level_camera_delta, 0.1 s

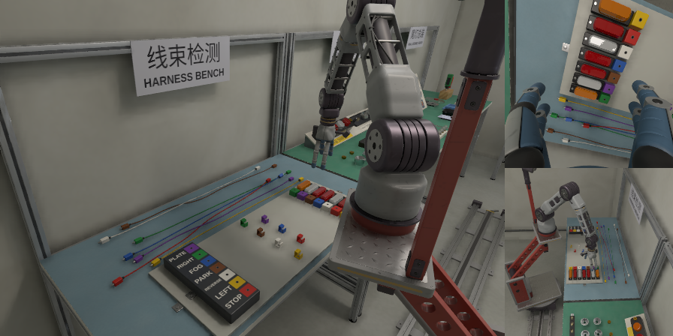R 305 549 1225, 0 100 0, -39 0 -92, 126, tips 18 -73 147, 18 73 147, -18 73 147, -18 -73 147. Base. Camera 1527, 1 44 90, 100 -3 0

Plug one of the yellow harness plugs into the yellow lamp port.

R496509506500512500487t500510500i500490500m500490500r500510500 B500500500
